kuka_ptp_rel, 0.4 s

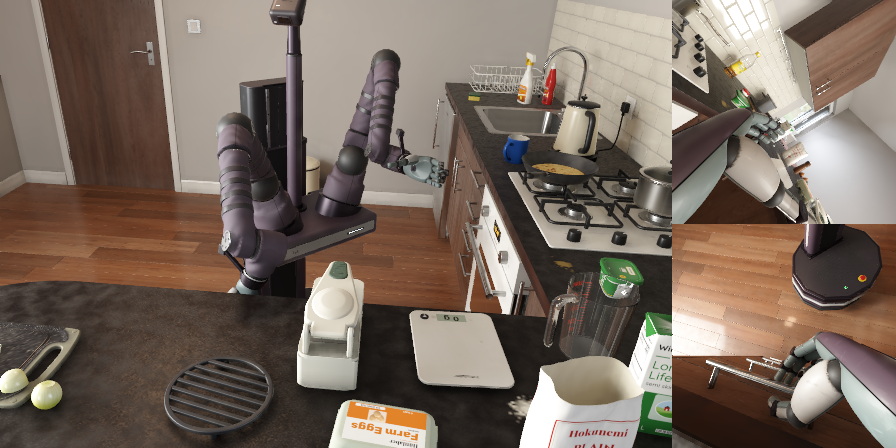R joints 24 29 -11 83 142 -66 48, 480 -597 34, 7 -77 -64, -52 52 -68, 21, tips 15 24 139, 21 60 140, 4 60 140, -12 60 136, -27 63 121. L joints -42 4 -11 144 6 -59 73, 529 -3 332, 47 -86 17, -87 -49 -4, 114, tips 15 24 137, 21 -109 141, 4 -109 141, -13 -110 136, -28 -111 118. Torso joints 371. Camera 1437 -1047 816, -69 58 -43, 64 77 3

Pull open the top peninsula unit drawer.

R: GRIP(10.4)
R: SET_thumb({thumb_x 0.1, thumb_y 3.2, thumb_z 0.0})
R: SET_index({index_x 0.0, index_y -5.2, index_z 0.1})
R: SET_middle({middle_x 0.0, middle_y -6.6, middle_z 0.1})
R: SET_ring({ring_x 0.0, ring_y -6.6, ring_z 0.1})
R: SET_little({little_x 0.0, little_y -6.7, little_z 0.0})
